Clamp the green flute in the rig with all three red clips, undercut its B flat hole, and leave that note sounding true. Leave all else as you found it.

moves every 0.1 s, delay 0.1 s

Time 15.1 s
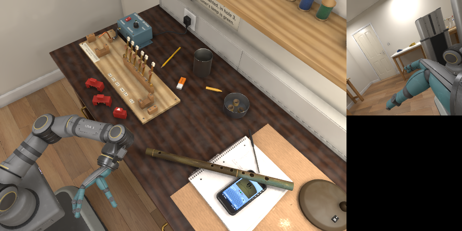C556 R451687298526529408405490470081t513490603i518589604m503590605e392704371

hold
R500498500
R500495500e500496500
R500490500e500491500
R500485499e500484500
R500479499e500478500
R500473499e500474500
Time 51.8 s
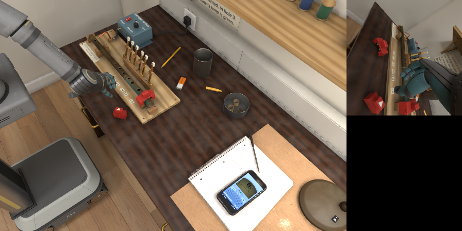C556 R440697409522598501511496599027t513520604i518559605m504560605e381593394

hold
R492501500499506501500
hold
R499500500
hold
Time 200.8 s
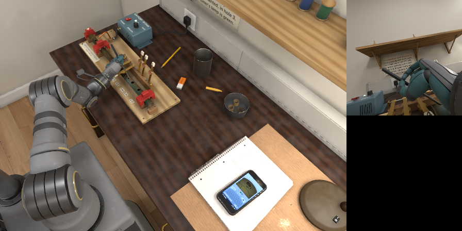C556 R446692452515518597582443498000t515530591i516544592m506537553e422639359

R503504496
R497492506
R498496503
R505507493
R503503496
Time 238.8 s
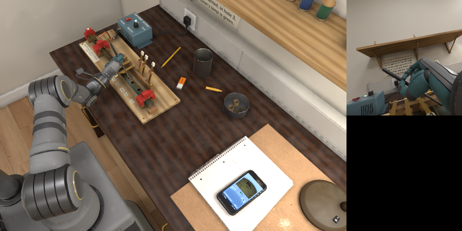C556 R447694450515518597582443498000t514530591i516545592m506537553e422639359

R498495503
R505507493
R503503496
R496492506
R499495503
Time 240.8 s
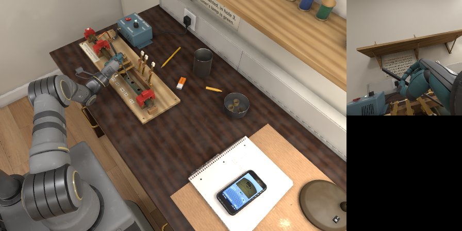C556 R447693451515518597582443498000t514530591i516545592m506537553e422639359

hold
R502501498
hold
hold
R497493505
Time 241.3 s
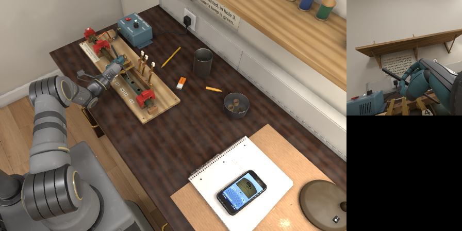C556 R447694450515518597582443498000t514530591i516545592m506537553e422639359

R494489509
R500498501e496501499
R507509491
R503503497
R495490508
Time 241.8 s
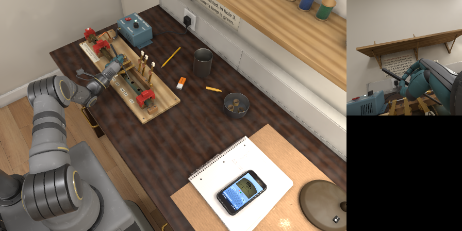C556 R447694450515518597582443498000t514530591i516545592m506537553e421640359

R498494504
R505506493
R503503496
R496492506t503515491i504485489
R499496503
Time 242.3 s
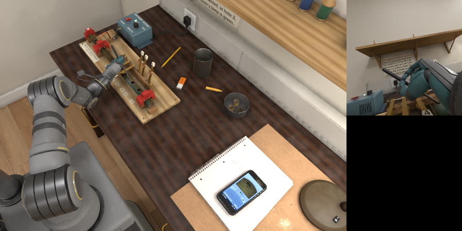C556 R447693451515518597582443498000t514530591i516545592m506537553e421639359

R506507493
R504504496
R496492506
R498495503
R505507493
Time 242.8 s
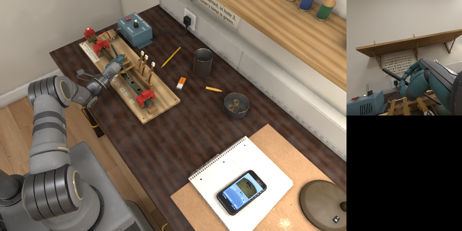C556 R446692452515518597582443498000t514530591i516544592m506537553e421639359

R503503496
R497492506
R499495503
R506507493
R503503496
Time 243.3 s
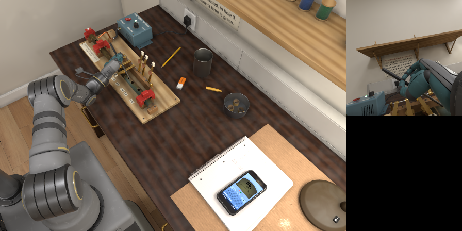C556 R447693451515518597582443498000t514530591i516544592m506537553e422639359

R496492506
R498495503
R506507493e498504500
R504504496
R496492507
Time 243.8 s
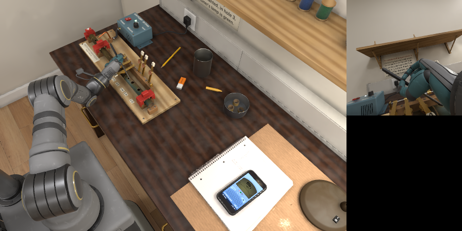C556 R447694450515518597582443498000t515530591i516544592m506537553e422639359

R498495504
R505507493
R503503496
R496492506
R499495503
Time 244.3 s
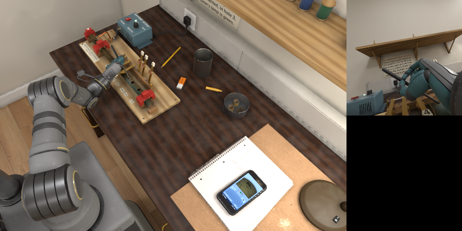C556 R446692452515518597582443498000t514530591i516544592m506537553e421639359

R506507493
R504503496
R496492506
R498495503
R505507493
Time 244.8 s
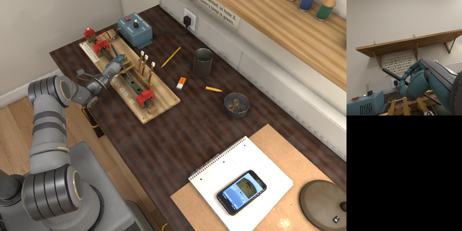C556 R446692452515518597582443498000t514530591i516544592m506537553e421639359

R503503496
R497492506
R499495503
R506507493
R503504496
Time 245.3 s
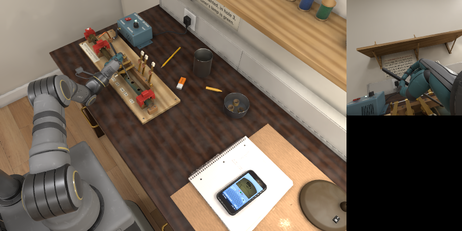C556 R446693451515518597582443498000t515530591i516544592m506537553e422639359

R496492506
R498495503e497501500
R506507493e497503499
R504505496
R497493506
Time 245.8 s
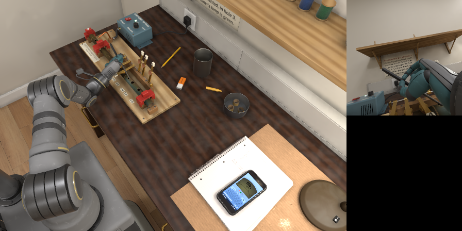C556 R448694450515518597582443498000t515530591i516544592m506537553e421640359

R495491507
R501499499
R505507493
R506507493
hold
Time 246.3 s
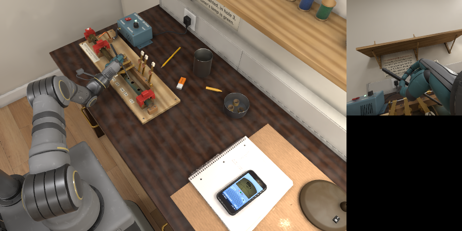C556 R447694451515518597582443498000t515530591i516544592m506537553e421639359

hold
hold
hold
R500499500499505498500
R499497501499510496500
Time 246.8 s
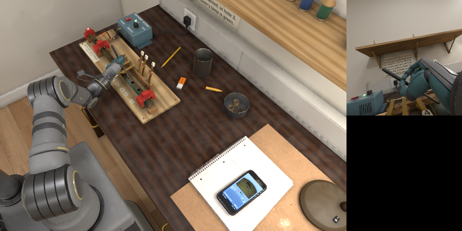C556 R447694450516518597582443497000t515530591i516544592m506537553e421640359

R498494501502514495500
R499490501505515496500
R499488499507515499500
R500485499508513502500
R499483501507509503500
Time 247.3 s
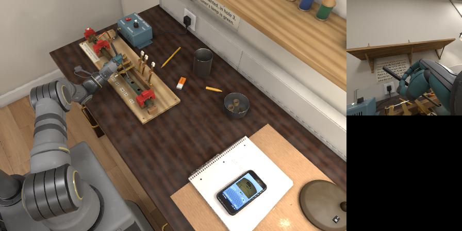C556 R447690451535512593578441478000t515530591i516544592m506537553e421645359

R498481503507505504500
R497480504506502504500
R497479505506501504500
R497481504505500503500
R498483504504500503500
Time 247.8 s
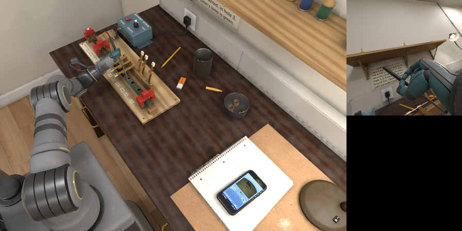C556 R446684452537507593580446472000t515530591i516544592m506537553e420644359

R499488502
hold
R500497500
hold
hold
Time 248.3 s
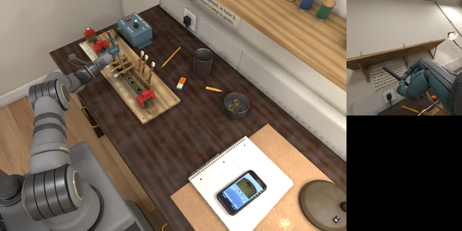C556 R446681453537506593580448471000t515530591i516544592m506537553e420642358

hold
hold
hold
hold
hold
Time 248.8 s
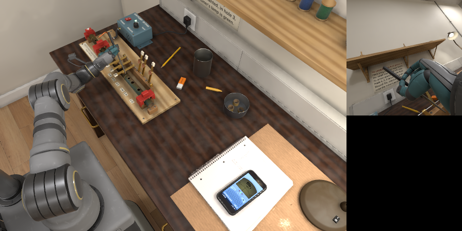C556 R446681453537506593580448471000t515530591i516544592m506537553e420642358

hold
hold
R502501498501500499500
R502503497501499498500
R502505496502498497500
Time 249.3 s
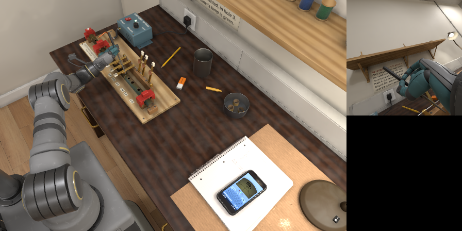C556 R446681452537505593580448471000t515530591i516544592m506537553e420643358

R503506495
R503506496
R504505496
R505505497
R505505497
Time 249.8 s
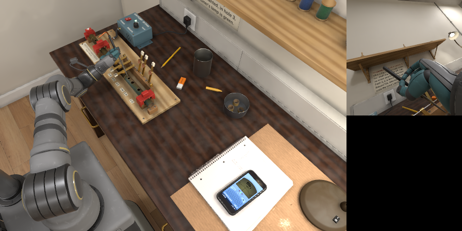C556 R447683451535503593580446472000t515530591i516544592m506537553e421644359

R505505497
R504504497
R504504497
R503504497
R503505497
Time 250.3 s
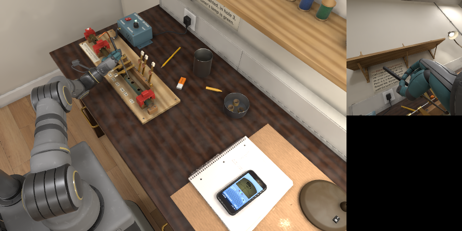C556 R448685450535503593580446472000t515530591i516544592m506537553e421645359

R503506497
R502507497499500499500
R502506498
hold
hold
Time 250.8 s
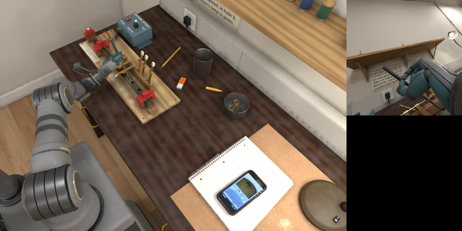C556 R448688450535503593579445472000t515530591i516544592m506537553e421647359

hold
R501500499
hold
hold
hold
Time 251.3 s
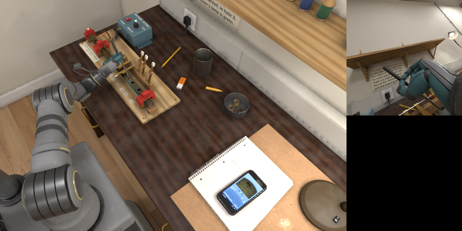C556 R448688450535503593579445472000t515530591i516544592m506537553e421647359

R501501499499500500500
R501503499498500499500
R501505500497498498500
R501507500497496498500
R501508500496493497500t501515491
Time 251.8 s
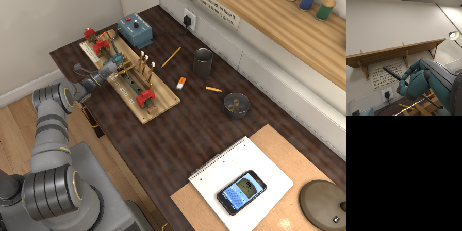C556 R448689450534505594579444474000t515530591i516544592m506537553e421647359

R501509500496491497500
R501508501496489498500
R501508502496489498500
R500507502496489499500
R500506502496491498500
